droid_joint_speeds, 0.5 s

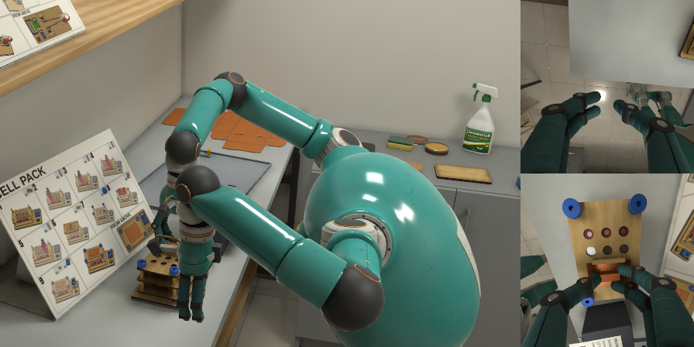R joints 143 35 -93 92 115 -79 97, 452 66 103, 5 0 -100, 97 -25 5, 17, tips 0 -16 145, 12 23 147, -12 12 145. L joints 114 115 -62 119 -63 104 -58, 360 392 171, 0 0 -100, -8 -100 0, 17, tips 0 18 145, 12 -17 146, -12 -17 147. Torso joints 379. Base. Camera 229 1321 858, 3 -91 -41, -100 -6 6

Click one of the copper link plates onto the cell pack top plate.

[-0.04, -0.02, -0.02, 0.01, -0.04, 0.04, 0.01, 0.99, 0.000, -0.004, 0.001, 0.000, 0.002, 0.002, 0.000, 0.002, 0.001, 0.00, -0.01, 0.00, -0.01, 0.00, 0.00, 0.00, 0.86, 0.000, 0.000, 0.000, 0.000, 0.000, 0.000, 0.000, 0.000, 0.000, 0.000, 0.000, 0.000, 0.000]
